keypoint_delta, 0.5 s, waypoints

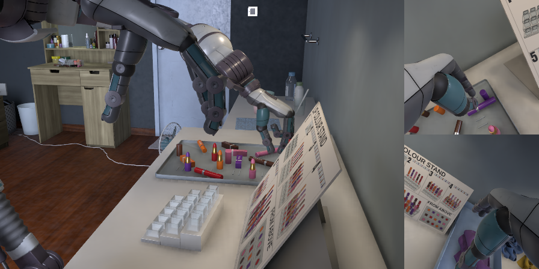R -55 130 513, 0 100 0, 97 0 -23, 119, tips 21 -14 152, 30 130 154, 6 130 155. L 207 364 1057, 4 99 -13, -97 7 23, 0, tips 21 -45 153, 24 -72 156, 9 -54 90. Base. Camera 462, 0 30 96, 100 0 0

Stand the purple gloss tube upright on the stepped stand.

R500500500500500500500501500 L529557553465490460491492458t500511500i499491500m500500502 B500500500
